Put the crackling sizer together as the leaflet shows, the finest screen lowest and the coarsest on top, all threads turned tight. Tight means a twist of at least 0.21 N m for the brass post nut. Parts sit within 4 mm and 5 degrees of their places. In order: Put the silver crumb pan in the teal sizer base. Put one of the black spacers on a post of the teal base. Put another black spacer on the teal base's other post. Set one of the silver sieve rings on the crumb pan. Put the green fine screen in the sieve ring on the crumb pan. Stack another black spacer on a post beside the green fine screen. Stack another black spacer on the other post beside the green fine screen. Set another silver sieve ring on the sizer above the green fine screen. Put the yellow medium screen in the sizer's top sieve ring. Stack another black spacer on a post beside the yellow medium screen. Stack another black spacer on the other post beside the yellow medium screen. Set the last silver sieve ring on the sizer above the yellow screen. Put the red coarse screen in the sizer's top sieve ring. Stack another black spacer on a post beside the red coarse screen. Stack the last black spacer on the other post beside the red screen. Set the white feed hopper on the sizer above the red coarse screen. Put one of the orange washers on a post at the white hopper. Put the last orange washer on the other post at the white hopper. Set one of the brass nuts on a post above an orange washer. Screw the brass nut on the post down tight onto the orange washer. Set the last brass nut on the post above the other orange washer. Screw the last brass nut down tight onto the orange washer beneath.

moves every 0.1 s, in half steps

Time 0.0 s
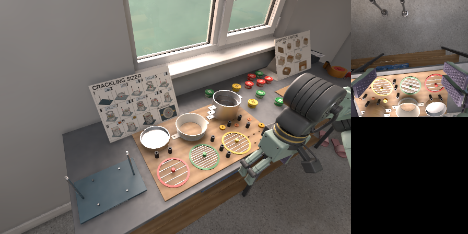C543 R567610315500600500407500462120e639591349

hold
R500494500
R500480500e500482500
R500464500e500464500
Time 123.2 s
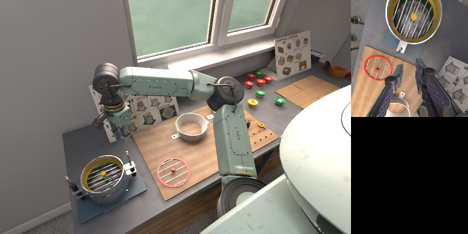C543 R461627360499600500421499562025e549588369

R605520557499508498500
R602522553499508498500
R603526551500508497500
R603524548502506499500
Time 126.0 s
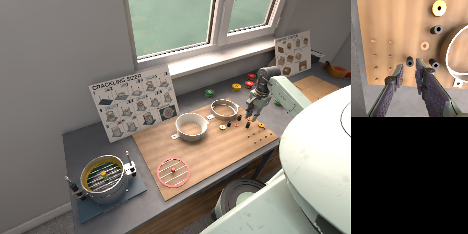C543 R607661422499600500447500585025e622612334

hold
hold
hold
hold
R500514500501500502503
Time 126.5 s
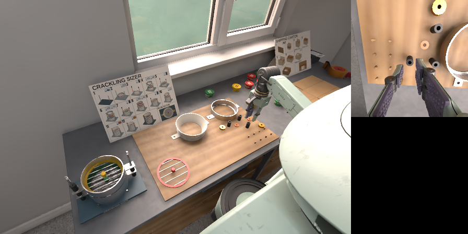C543 R607661422500600500447500585025e622612334

R500530500
R500542500
R498542501
R500540500
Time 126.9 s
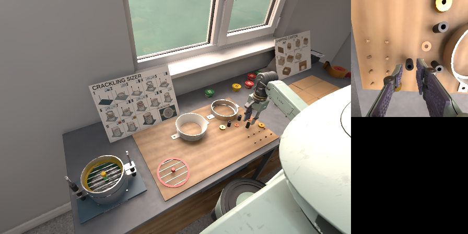C543 R607668422500600500447500585028e623616333

R500532500
R500518500
hold
hold
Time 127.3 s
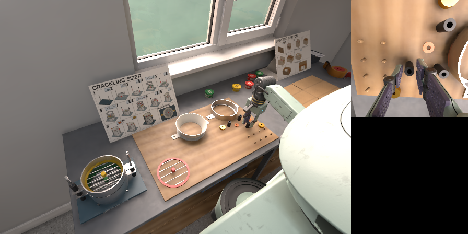C543 R607672422500600500447500585028e623618333

hold
R500500500500500500485
hold
hold
hold
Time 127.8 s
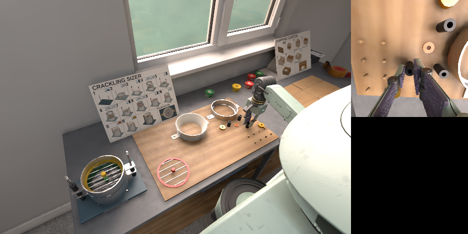C543 R607672422500600500447500585017e623618333

hold
R500500500500500500493
hold
hold
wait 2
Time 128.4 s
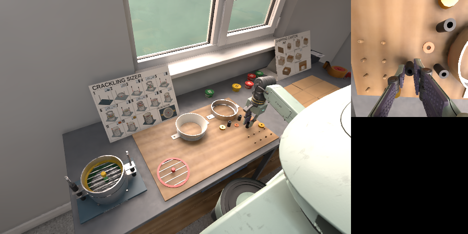C543 R607672422500600500447500585017e623618333

R500490500
R499474498
R488466494
R471470484
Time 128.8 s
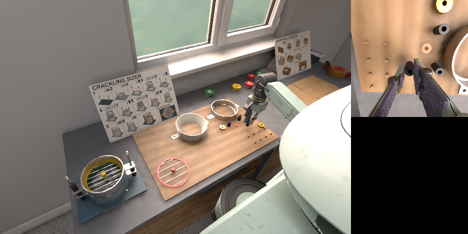C543 R605667421500600500447499585017e623616333

R448474474
R423472460
R406468455
R400468453
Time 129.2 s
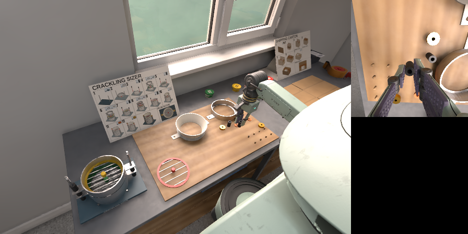C543 R589661413500600501447499585017e624612330

R399468451
R397466449
R397466449
R397466449
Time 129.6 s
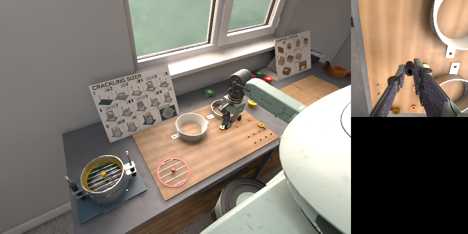C543 R570655404500600501447499585017e623607331

R397468449
R397466449
R399466451
R399466451
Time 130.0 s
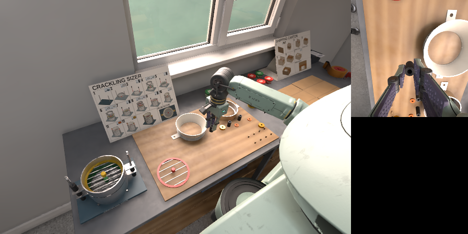C543 R546647392500600501447500585017e618601336

R399468451
R399468451
R399466451
R399466451
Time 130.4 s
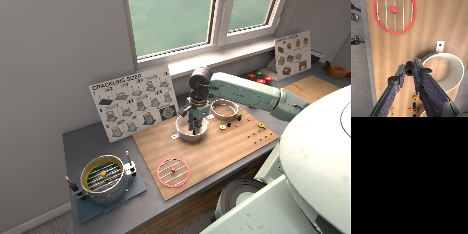C543 R525640381500600500447500585017e608594344

R397466449498502501500
R399468451
R400468453
R396466451e414488552
